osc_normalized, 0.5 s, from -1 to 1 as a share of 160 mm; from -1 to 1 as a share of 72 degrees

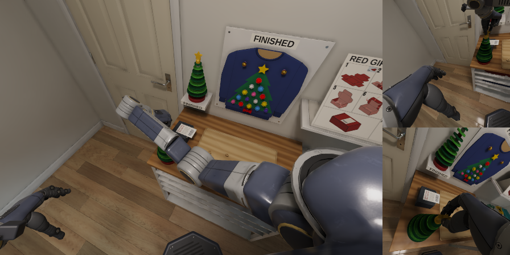R 601 -80 283, 0 0 -100, 34 -94 0, 5, tips 13 38 124, 24 55 125, 6 61 125, -10 43 56, -22 42 51. L 331 272 366, 0 -26 -97, -100 0 0, 96, tips 15 12 123, 21 -106 124, 4 -106 125, -13 -107 122, -28 -104 102. Base. Head -22 50. Camera 102 -27 855, 60 -24 -77, -37 -93 0

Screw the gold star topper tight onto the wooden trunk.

[0.004, -0.002, 0.135, 0.000, 0.000, 0.000, 0.63, -0.028, -0.157, 0.034, 0.011, 0.103, 0.020, 0.002, 0.093, 0.019, 0.000, 0.000, 0.000, -0.001, -0.003, 0.006, 0.003, 0.001, -0.001, 0.000, 0.000, 0.000, -1.00, 0.000, 0.000, 0.000, 0.000, 0.000, 0.000, 0.000, 0.000, 0.000, 0.000, 0.000, 0.000, 0.000, 0.000, 0.000, 0.000, 0.000, 0.000, 0.000, 0.000]
